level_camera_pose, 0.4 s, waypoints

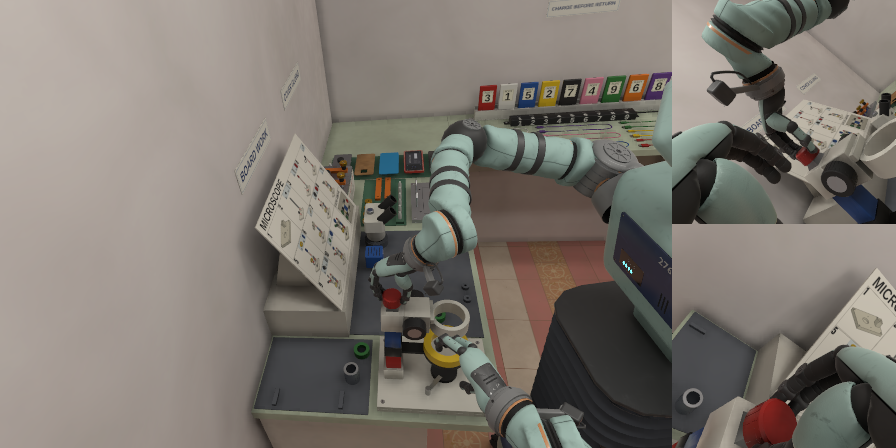R 31 613 541, -1 100 0, -90 -1 44, 29, tips 12 17 104, 18 59 106, 3 58 105. L 116 610 384, -30 77 56, 35 64 -69, 54, tips 12 -6 105, 17 -73 105, 3 -73 105. Base. Camera 1681, -8 62 78, 99 12 0
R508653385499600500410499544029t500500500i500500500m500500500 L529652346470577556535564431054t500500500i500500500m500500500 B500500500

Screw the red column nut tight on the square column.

R508653385498600501432498573015t502506499i500496499m500498499
